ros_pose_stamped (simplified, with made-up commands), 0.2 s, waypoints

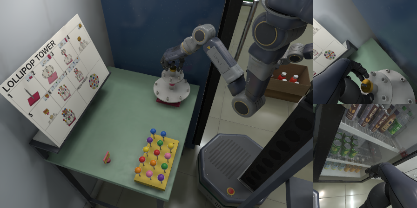R 201 -199 811, 0 0 -100, 100 0 0, 96, tips 15 -12 123, 21 106 124, 4 106 125, -13 107 122, -28 104 102. L 420 252 985, -1 0 -100, -87 -50 0, 36, tips 15 -21 125, 24 -72 126, 6 -72 125, -10 -40 66, -22 -39 60. Base. Camera -102 799 1652, 48 -41 -78, -66 -75 -1
right_pose: {position: {x: 0.2007, y: -0.1987, z: 0.8105}, orientation: {x: -0.705, y: -0.709, z: 0.002, w: 0.000}}
right_gripper: {position: 0.0960}
right_thumb: {thumb_x: 0.0150, thumb_y: -0.0120, thumb_z: 0.1231}
right_index: {index_x: 0.0211, index_y: 0.1057, index_z: 0.1242}
right_middle: {middle_x: 0.0040, middle_y: 0.1062, middle_z: 0.1253}
right_ring: {ring_x: -0.0125, ring_y: 0.1067, ring_z: 0.1216}
right_little: {little_x: -0.0281, little_y: 0.1044, little_z: 0.1022}
left_pose: {position: {x: 0.4199, y: 0.2524, z: 0.9852}, orientation: {x: 0.865, y: -0.502, z: -0.003, w: 0.000}}
left_gripper: {position: 0.0357}
left_thumb: {thumb_x: 0.0149, thumb_y: -0.0213, thumb_z: 0.1246}
left_index: {index_x: 0.0238, index_y: -0.0720, index_z: 0.1257}
left_middle: {middle_x: 0.0063, middle_y: -0.0720, middle_z: 0.1255}
left_ring: {ring_x: -0.0101, ring_y: -0.0401, ring_z: 0.0659}
left_little: {little_x: -0.0216, little_y: -0.0395, little_z: 0.0596}
base: {forward: 0.0000, left: 0.0000, turn_left: 0.000}

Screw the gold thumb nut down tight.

right_pose: {position: {x: 0.2006, y: -0.1988, z: 0.8105}, orientation: {x: -0.705, y: -0.709, z: 0.002, w: 0.000}}
right_thumb: {thumb_x: 0.0149, thumb_y: -0.0119, thumb_z: 0.1231}
right_index: {index_x: 0.0211, index_y: 0.1056, index_z: 0.1243}
right_middle: {middle_x: 0.0039, middle_y: 0.1062, middle_z: 0.1253}
right_ring: {ring_x: -0.0126, ring_y: 0.1067, ring_z: 0.1216}
left_pose: {position: {x: 0.4201, y: 0.2521, z: 0.9851}, orientation: {x: 0.865, y: -0.502, z: -0.003, w: 0.001}}
left_gripper: {position: 0.0251}
left_thumb: {thumb_x: 0.0149, thumb_y: -0.0273, thumb_z: 0.1246}
left_index: {index_x: 0.0238, index_y: -0.0660, index_z: 0.1257}
left_middle: {middle_x: 0.0063, middle_y: -0.0670, middle_z: 0.1255}
left_ring: {ring_x: -0.0101, ring_y: -0.0399, ring_z: 0.0655}
left_little: {little_x: -0.0214, little_y: -0.0395, little_z: 0.0597}
